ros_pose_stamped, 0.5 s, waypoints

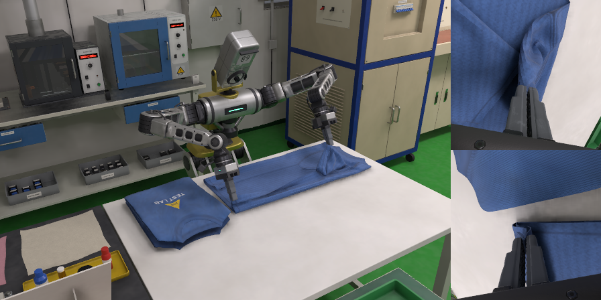R 563 -280 48, 50 0 -87, -87 1 -50, 4. L 496 228 109, 50 0 -87, 87 0 50, 2. Base. Camera 1686 -907 854, -79 43 -43, 49 87 -3
right_pose: {position: {x: 0.5634, y: -0.2801, z: 0.0475}, orientation: {x: -0.679, y: 0.687, z: -0.183, w: 0.181}}
right_gripper: {position: 0.0042}
left_pose: {position: {x: 0.4964, y: 0.2284, z: 0.1088}, orientation: {x: 0.685, y: 0.682, z: 0.182, w: 0.183}}
left_gripper: {position: 0.0019}
base: {forward: 0.0000, left: 0.0000, turn_left: 0.000}

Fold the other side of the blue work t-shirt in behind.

right_pose: {position: {x: 0.5518, y: -0.2805, z: 0.0435}, orientation: {x: -0.667, y: 0.675, z: -0.223, w: 0.222}}
right_gripper: {position: 0.0040}
left_pose: {position: {x: 0.4605, y: 0.2256, z: 0.0838}, orientation: {x: 0.673, y: 0.670, z: 0.219, w: 0.223}}
left_gripper: {position: 0.0029}
base: {forward: 0.0009, left: 0.0000, turn_left: 0.000}
